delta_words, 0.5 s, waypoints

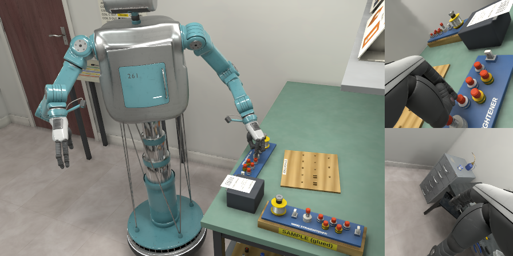R -493 697 1086, 0 100 0, 11 0 -99, 96, tips 15 -12 123, 21 106 124, 4 106 125. L 210 901 1321, 0 99 -17, -48 15 87, 0, tips 21 -44 80, 17 -50 125, 6 -44 74. Base. Camera 1778, -4 49 87, 100 7 0

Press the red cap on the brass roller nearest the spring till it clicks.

R left 1 L left 30 up 4 near 8 tipaway 0t501500500i500504499m500500500 B500500500
